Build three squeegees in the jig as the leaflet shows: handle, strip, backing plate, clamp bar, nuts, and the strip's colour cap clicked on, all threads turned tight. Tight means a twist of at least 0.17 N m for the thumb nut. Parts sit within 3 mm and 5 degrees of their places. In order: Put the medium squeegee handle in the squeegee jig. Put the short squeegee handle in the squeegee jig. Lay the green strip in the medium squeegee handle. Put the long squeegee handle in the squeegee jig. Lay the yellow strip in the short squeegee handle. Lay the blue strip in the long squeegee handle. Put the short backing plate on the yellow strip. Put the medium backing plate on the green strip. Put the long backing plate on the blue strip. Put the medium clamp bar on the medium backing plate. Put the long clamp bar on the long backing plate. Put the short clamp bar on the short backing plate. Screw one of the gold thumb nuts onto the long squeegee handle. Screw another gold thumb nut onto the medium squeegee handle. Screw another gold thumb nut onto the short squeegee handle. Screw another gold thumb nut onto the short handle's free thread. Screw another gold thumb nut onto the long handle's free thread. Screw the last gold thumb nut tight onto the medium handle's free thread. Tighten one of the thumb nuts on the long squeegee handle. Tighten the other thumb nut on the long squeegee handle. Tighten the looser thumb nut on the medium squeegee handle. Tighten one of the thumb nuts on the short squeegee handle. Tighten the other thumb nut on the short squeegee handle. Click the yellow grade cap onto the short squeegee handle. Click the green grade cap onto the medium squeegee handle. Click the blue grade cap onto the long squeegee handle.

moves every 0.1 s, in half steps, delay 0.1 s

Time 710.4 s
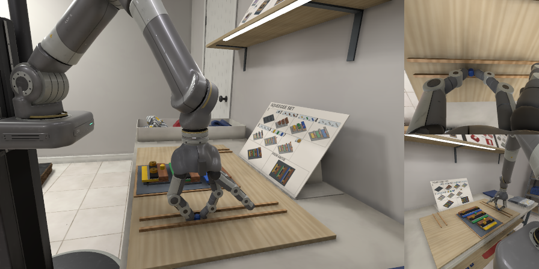C513 R499575367505600501597494525012t500480676i530624657m500516679r470624657e440436410

Rt500503498i500495504m500495497r500496504
Ri500493506r500493506
Rt500504499i500492506m500494498r500493506
Ri500493506r500494505
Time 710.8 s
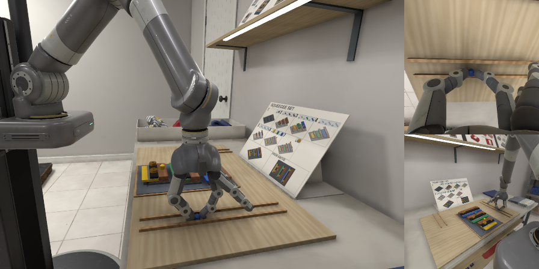C513 R499575367505600501597494525011t500481676i530620661m500515678r470620661e440436410

Ri500493505r500494504
hold
hold
R500490500i500498501r500497502
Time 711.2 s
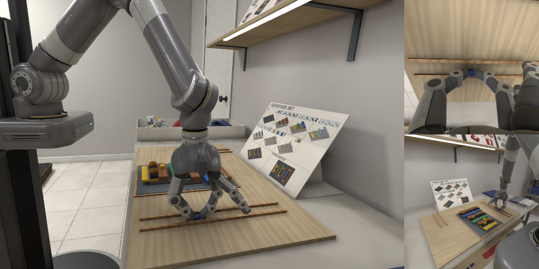C513 R499575367505600501597494525011t500481676i530612667m500516678r470613666e440436410

R500480500
R500460500
R502444506500502500500
R508442531500518500500
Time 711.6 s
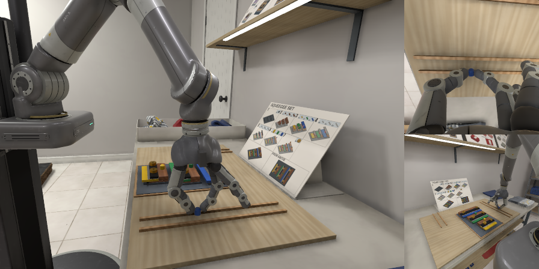C513 R499568367506600501597494525011t500481676i530610668m500516678r470611668e438434411

R515452558500536500500
R520474582501548502500
R522494592501556502500
R525500596498560501500e507508584
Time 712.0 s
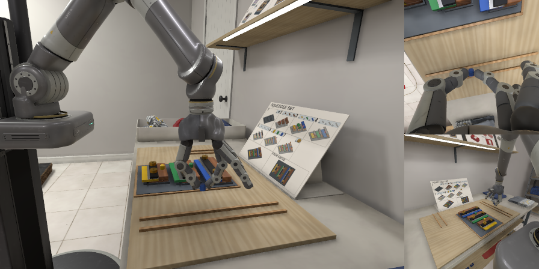C513 R502560381506600500600494496011t500481676i530610668m500516678r470610668e434429421

R524500598498560501500e505512585
R524500598500560500500e503514579
R525500596500560500500
R525500596501560502500
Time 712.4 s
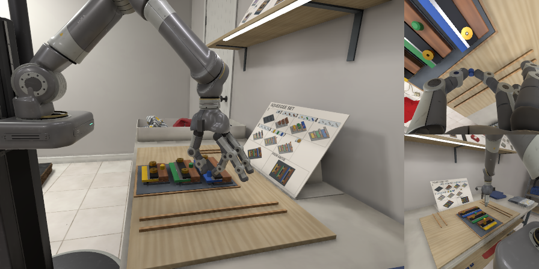C513 R508560403504600497587494451011t500481676i530610668m500516678r470610668e435431440

R523502597500558500500
R524500598502560499500
R523500597502560499500
R523500590500556500500
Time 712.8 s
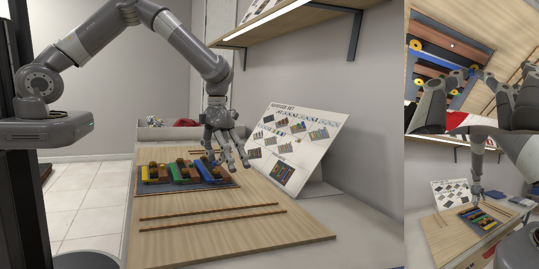C513 R513560425502600495555495417011t500481676i530610668m500516678r470610668e434436456

R520502579500548500500
R513512552500532500500
R506520523500516500500
R502516506
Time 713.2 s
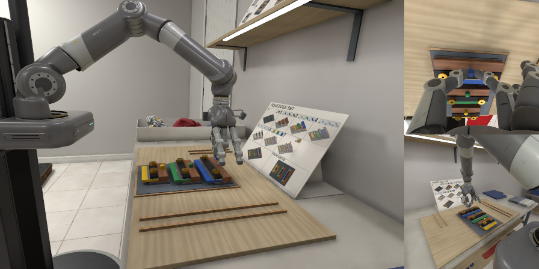C513 R517562439501600494527494404011t500481676i530610668m500516678r470610668e434443468

hold
R499500498502500499500
hold
hold
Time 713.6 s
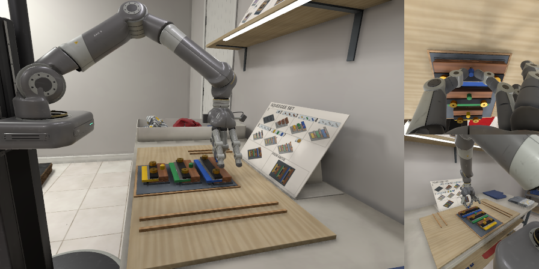C513 R517563439501600495526495404011t500481676i530610668m500516678r470610668e435444469

hold
hold
R500500500
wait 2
R500504500
R500508500
R500508500
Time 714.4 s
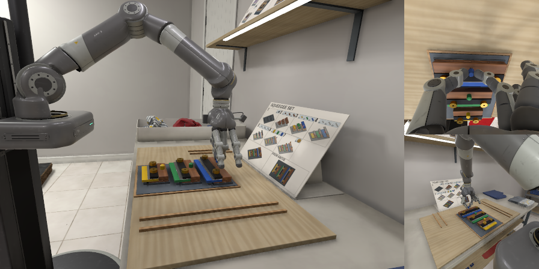C513 R517564440501600495526495404011t500481676i530610668m500516678r470610668e435444469

R500508500
R500510500
R500510500
R500506500
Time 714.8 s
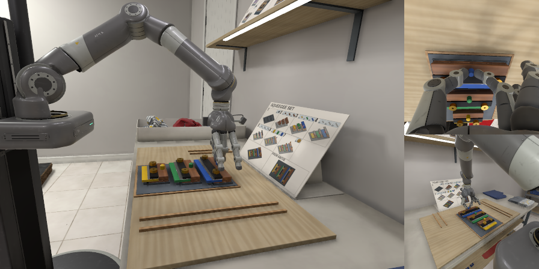C513 R517566440501600495526495404011t500481676i530610668m500516678r470610668e436446469

hold
hold
Rm500496499
Rt500501500m500499500
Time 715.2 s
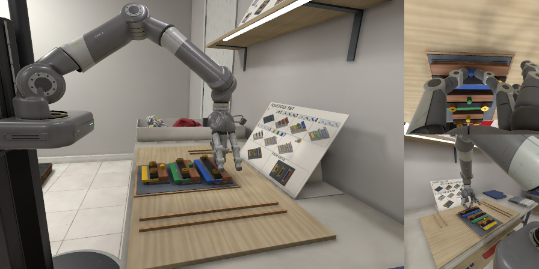C513 R517566440501600495526495404011t500481676i530610668m500516678r470610668e436446469

Rt500499500m500501500
Rt500497500m500502500
Rt500496500m500503500
hold
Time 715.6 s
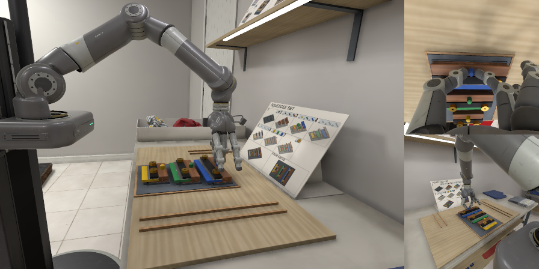C513 R517566440501600495526495404015t500479676i530610668m500518679r470610668e436446469

Ri500503498r500503498
Ri500509494r500508494
R499498498t500500499i500511492m500501499r500511492
R499490498i500510493r500510492e497498502
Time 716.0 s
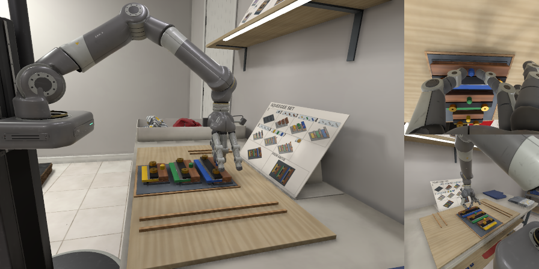C513 R517566440501600495526495404019t500477676i530616664m500520679r470615664e436446469

R499482498503502500500i500506495r500507495e494494499
R499482498507502503500i500504497r500504497
R498488497508500501500i500502498
R500494497506498501500
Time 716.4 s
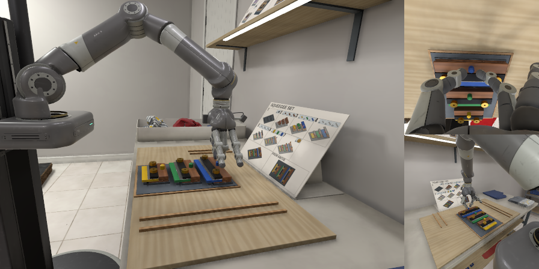C513 R516563439500600498525498403019t500477676i530624658m500520678r470624657e435445468

R500498500503500500500
hold
hold
R499500498t500503500m500496500
Rt500504500
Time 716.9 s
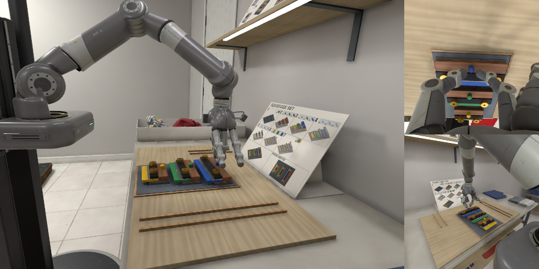C513 R516563439500600500525500403020t500477676i530624657m500520678r470624657e436444467

Rm500496500
Rt500504500m500496500
Rt500504500m500496500
Rt500504500m500496500
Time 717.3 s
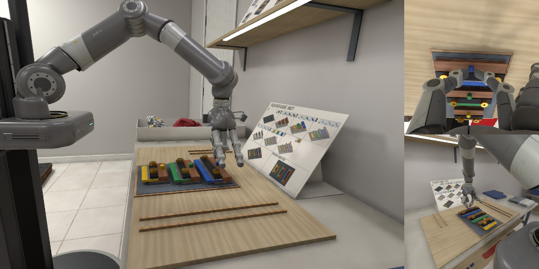C513 R516563439500600500525500403011t500481675i530624657m500516678r470624657e436444466

Rt500504500m500495500
Rt500504500m500496500
Rt500504500m500495500
Rt500504500m500496500
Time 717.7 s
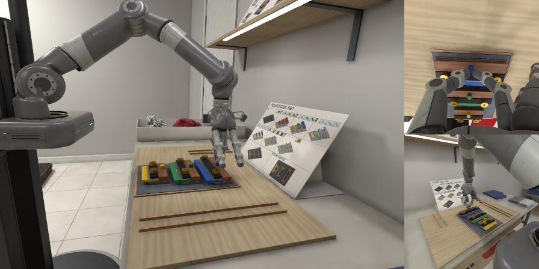C513 R516563439500600500525500403002t500486675i530624657m500511678r470624657e436444467

R500502500t500504500
R500508500t500503499m500495498
R500514500t500506497i500493506m500489495r500494505
R500516500t500503499m500494498r500492507
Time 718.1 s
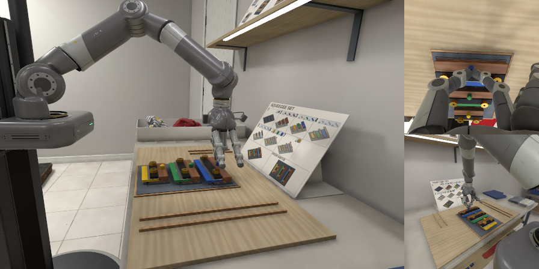C513 R516563439500600500525500403000t500488676i530624657m500509678r470624657e436444467

R498516501t500504499i500492506m500492497r500494505
R498520501t500504499i500494505
R497526500i500498502r500501499
R497530500
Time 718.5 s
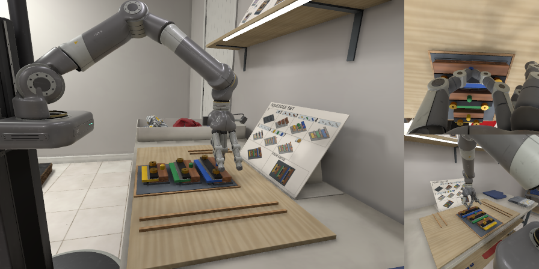C513 R517565439501600500525500403000t500490675i530616664m500508678r470616664e437445467

R496534501i500501499
Ri500502498r500504496
R497534500
hold
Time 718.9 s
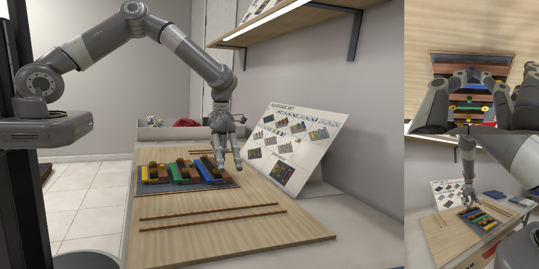C513 R517565439501600501525500403000t500490674i530616664m500509678r470616664e437445466

hold
R497522500
R497512500
R497502500
